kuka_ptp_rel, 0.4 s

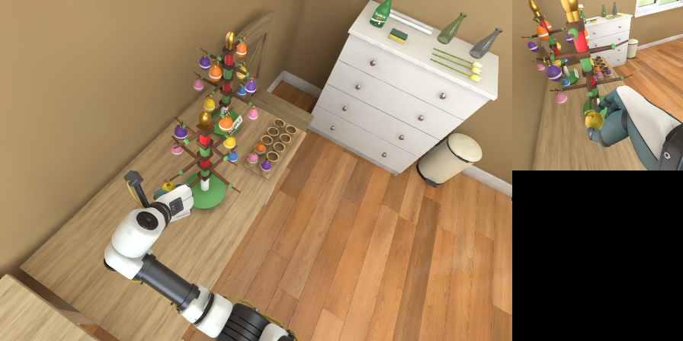R joints 46 -1 66 -50 -95 130, 620 -372 217, 59 -32 -74, -56 -83 -9, 20, tips 15 22 124, 15 69 126, 6 43 69, -10 41 61, -21 40 55. Torso joints 338. Base. Camera 344 -136 904, 14 -52 -84, -86 -49 16

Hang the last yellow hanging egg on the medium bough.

PTP_REL {A1 -1.08, A2 2.80, A3 1.18, A4 2.81, A5 1.00, A6 -0.66}
GRIP(4.9)
